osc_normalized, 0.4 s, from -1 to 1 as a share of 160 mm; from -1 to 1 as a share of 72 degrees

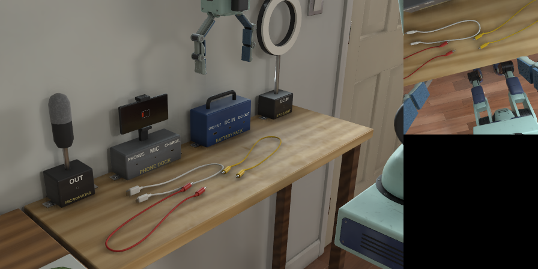R 461 77 288, 0 0 -100, 0 -100 0, 138. Base. Camera -254 838 575, 66 -64 -40, -70 -72 -1

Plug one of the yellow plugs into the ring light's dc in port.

[0.002, 0.000, -0.229, 0.000, 0.000, 0.000, -1.00, 0.000, 0.000, 0.000]
